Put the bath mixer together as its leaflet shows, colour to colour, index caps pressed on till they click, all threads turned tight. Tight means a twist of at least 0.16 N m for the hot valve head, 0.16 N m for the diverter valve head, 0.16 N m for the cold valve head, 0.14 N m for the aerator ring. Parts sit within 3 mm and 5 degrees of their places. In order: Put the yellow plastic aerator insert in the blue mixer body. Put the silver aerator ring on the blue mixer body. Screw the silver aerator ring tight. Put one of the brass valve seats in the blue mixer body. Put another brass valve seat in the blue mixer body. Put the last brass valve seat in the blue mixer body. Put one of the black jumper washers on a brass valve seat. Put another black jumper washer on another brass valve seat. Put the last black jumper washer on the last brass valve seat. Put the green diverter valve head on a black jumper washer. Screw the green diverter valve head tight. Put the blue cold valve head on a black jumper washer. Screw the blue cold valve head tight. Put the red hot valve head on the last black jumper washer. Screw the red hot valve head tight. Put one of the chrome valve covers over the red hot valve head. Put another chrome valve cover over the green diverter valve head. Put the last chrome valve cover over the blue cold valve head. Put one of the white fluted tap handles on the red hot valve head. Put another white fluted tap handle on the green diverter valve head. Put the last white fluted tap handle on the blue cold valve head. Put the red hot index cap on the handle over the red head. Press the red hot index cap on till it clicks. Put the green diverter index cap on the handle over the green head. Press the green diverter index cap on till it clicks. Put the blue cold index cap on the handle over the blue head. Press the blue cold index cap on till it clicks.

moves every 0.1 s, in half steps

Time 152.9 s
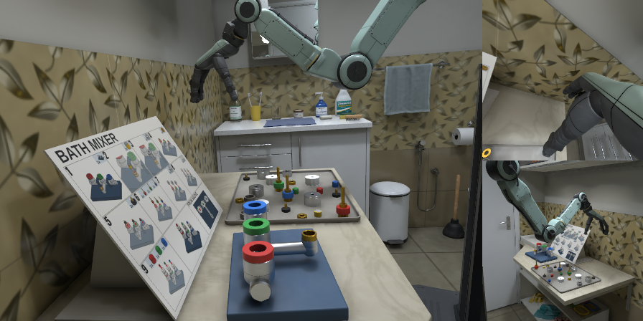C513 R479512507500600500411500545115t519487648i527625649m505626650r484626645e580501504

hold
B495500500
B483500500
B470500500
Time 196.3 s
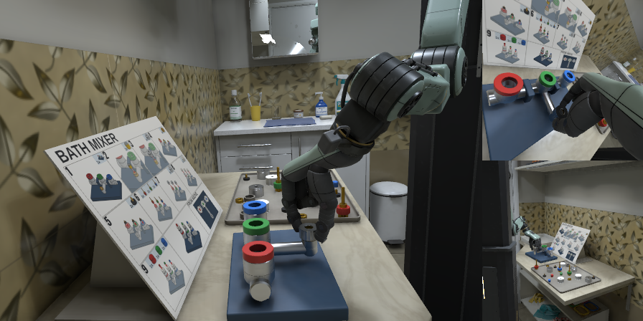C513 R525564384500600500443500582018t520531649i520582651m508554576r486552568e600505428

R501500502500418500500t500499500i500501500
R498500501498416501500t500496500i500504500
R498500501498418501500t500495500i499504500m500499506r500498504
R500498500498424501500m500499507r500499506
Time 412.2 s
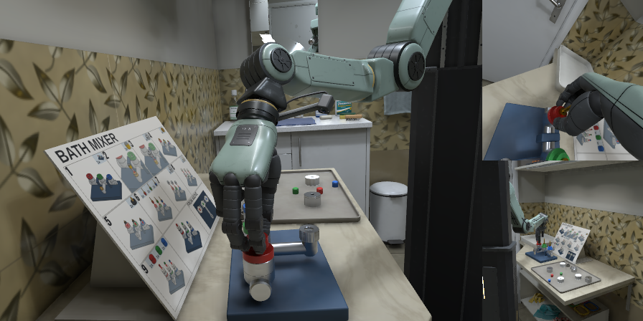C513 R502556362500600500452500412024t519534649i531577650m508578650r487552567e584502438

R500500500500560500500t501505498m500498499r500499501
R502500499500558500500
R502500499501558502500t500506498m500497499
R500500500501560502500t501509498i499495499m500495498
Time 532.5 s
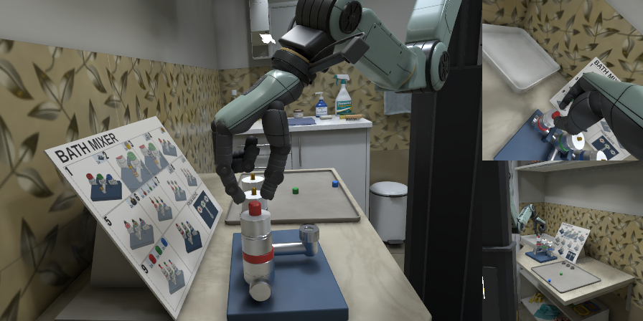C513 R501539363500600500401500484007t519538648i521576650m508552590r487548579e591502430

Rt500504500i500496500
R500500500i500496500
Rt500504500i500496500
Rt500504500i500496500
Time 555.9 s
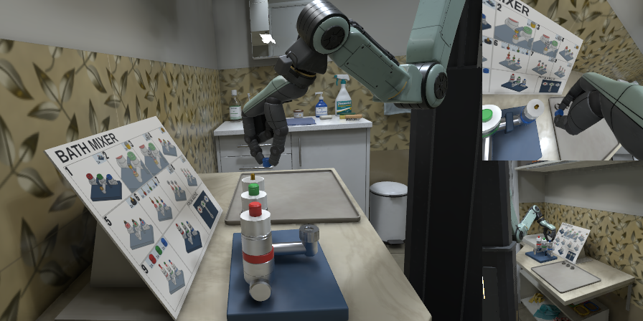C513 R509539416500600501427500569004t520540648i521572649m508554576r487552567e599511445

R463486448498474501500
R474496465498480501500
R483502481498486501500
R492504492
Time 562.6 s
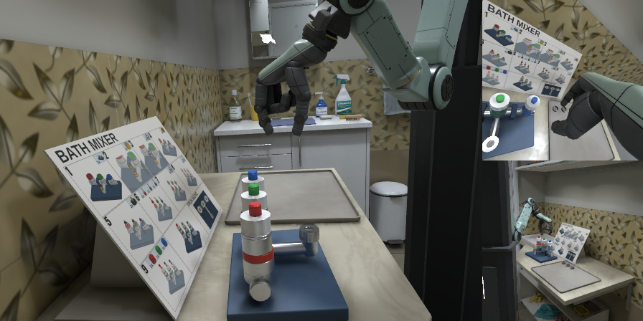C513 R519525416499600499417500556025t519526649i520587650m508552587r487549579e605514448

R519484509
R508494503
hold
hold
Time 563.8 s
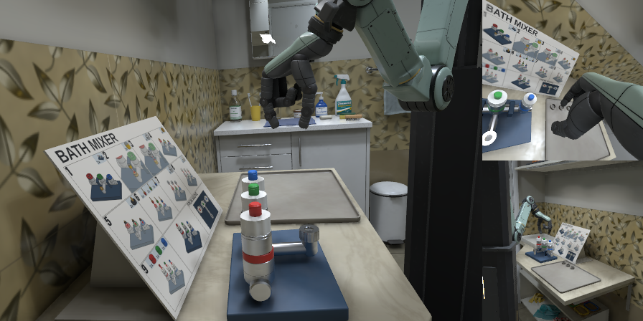C513 R522522417500600500417500556026t519525649i520587650m508552589r487549579e605514448

done
